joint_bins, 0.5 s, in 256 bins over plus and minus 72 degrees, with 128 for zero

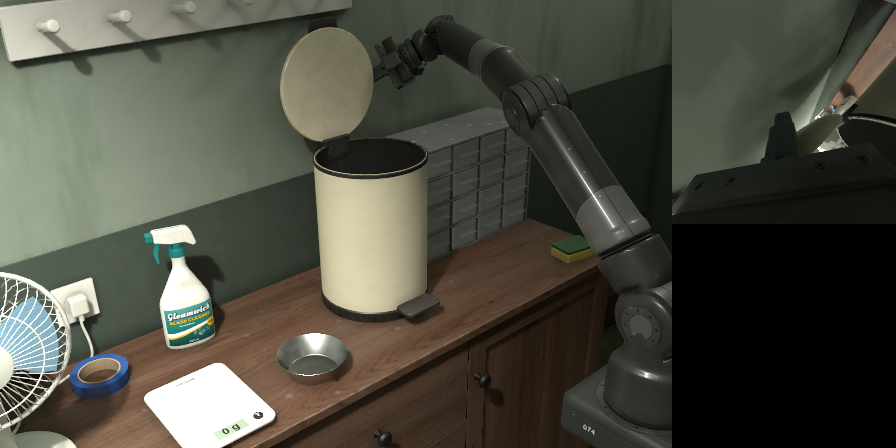R joints 93 43 -27 46 77 76 -145, 31 -809 450, 67 -57 -47, -9 57 -82, 0. Camera 1051 482 842, -53 -74 -42, -80 60 -5

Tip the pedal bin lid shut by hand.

122 109 128 163 125 124 112 0
